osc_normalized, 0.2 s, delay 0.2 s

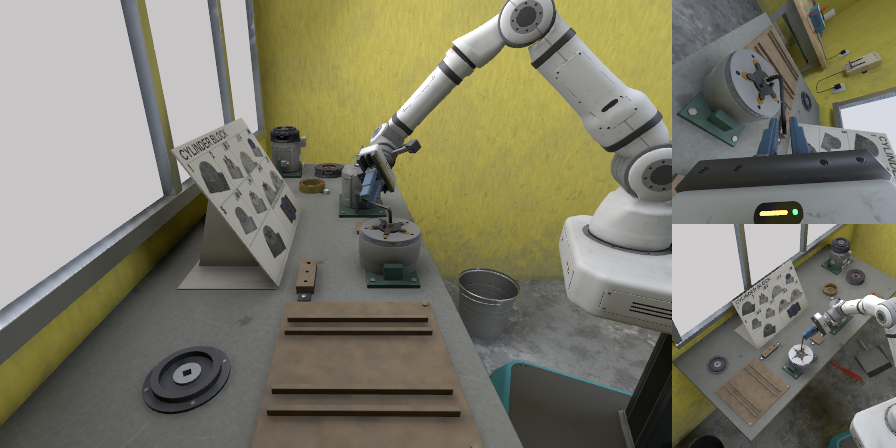R 583 253 118, -14 91 -39, 33 41 85, 15. Base. Camera 321 922 369, 42 -81 -40, -89 -45 -1

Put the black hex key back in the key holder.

[0.004, 0.003, -0.003, 0.000, 0.000, 0.000, 0.73, 0.000, 0.000, 0.000]
